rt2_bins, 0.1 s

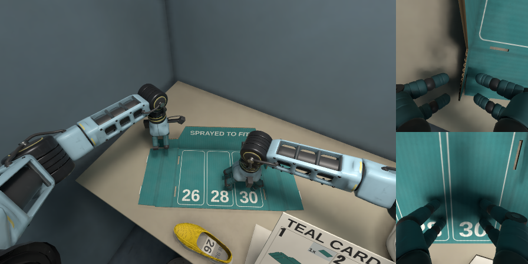R 410 -93 17, 0 0 -100, 13 -99 0, 65, tips 18 -44 131, 19 38 131, -19 39 131, -19 -37 131. L 527 210 37, 0 0 -100, -97 -26 0, 36, tips 19 26 111, 19 -26 110, -19 -26 110, -19 26 111. Base. Head 9 52. Camera 124 13 643, 61 9 -79, 15 -99 0

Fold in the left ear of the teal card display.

0 128 128 128 128 128 128 80 128 127 128 128 128 128 128 128 128 128 128 128 120 126 125 128 127 143 172 128 128 128 128 128 128 128 128 128 128 128 128 128 128 128 128 128
